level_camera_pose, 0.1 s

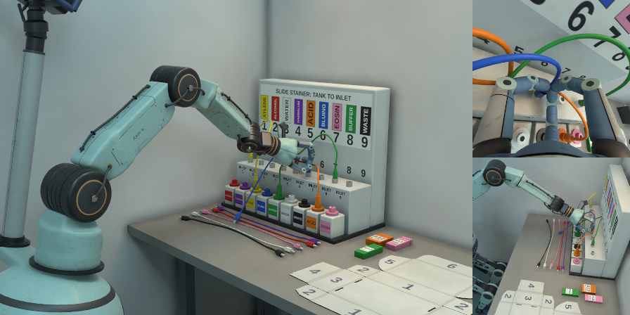R 239 411 1857, 81 40 43, 49 -5 -87, 0, tips 0 -11 132, 6 3 132, -4 4 132. Base. Camera 610, 0 21 98, 100 0 0
R560603714581540543549495413000t500500500i500500500m500500500 B500500500

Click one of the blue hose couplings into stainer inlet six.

R559604714581540543549495413009t500514490i482489482m517488482
